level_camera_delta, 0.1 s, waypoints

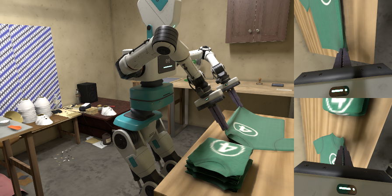R 343 370 867, 44 85 -29, -71 53 46, 4. L 553 369 1185, 44 85 -30, -71 53 47, 3. Base. Camera 1212, -1 24 97, 100 4 0

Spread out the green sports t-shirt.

R470525520499500499501 L470525520500500500501 B500500500
